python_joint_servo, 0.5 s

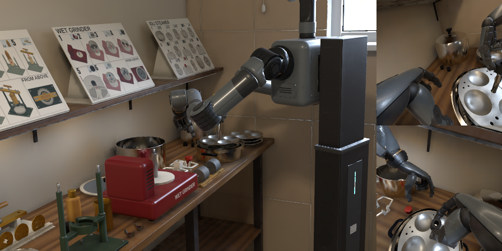R joints 31 32 -50 119 31 -73 62, 493 46 979, -18 32 -93, 96 28 -9, 8, tips 17 30 123, 25 64 125, 6 44 67, -13 41 60. L joints 19 51 -29 109 60 -57 22, 561 174 930, -16 -30 -94, -93 37 4, 42, tips 17 -3 123, 27 -89 125, 6 -35 77, -13 -40 67. Torso joints 729. Base. Camera -1095 1672 1473, 72 -65 -22, -68 -74 -4
right.servo_j([0.549, 0.563, -0.878, 2.079, 0.545, -1.275, 1.082])
right.gripper.move(0.008)
right.move_thumb(0.017, 0.030, 0.123)
right.move_index(0.025, 0.064, 0.125)
right.move_middle(0.006, 0.044, 0.067)
right.move_ring(-0.013, 0.041, 0.060)
left.servo_j([0.325, 0.898, -0.510, 1.910, 1.050, -0.988, 0.392])
left.gripper.move(0.042)
left.move_thumb(0.017, -0.003, 0.123)
left.move_index(0.027, -0.089, 0.125)
left.move_middle(0.006, -0.035, 0.077)
left.move_ring(-0.013, -0.040, 0.067)
torso.move(0.729)
base.move(0.000, 0.000, 0.000)

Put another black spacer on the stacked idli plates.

right.servo_j([0.478, 0.542, -0.941, 1.970, 0.460, -1.138, 1.052])
right.gripper.move(0.000)
right.move_thumb(0.018, 0.034, 0.123)
right.move_index(0.025, 0.059, 0.124)
right.move_ring(-0.014, 0.042, 0.060)
left.move_thumb(0.017, -0.004, 0.124)
left.move_index(0.027, -0.088, 0.125)
left.move_ring(-0.013, -0.041, 0.067)
